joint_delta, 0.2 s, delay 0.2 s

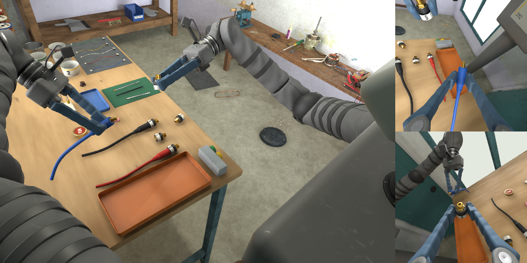R joints 50 32 -27 88 135 -94 2, 590 -80 297, 4 94 -35, 90 -18 -39, 28. L joints 87 20 -79 44 -113 147 34, 570 113 256, -57 -48 -67, -78 58 24, 20. Camera 62 264 711, 52 -50 -69, -64 -76 6

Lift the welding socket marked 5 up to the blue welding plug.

R395443594568474661464472 L428542683618524420839480
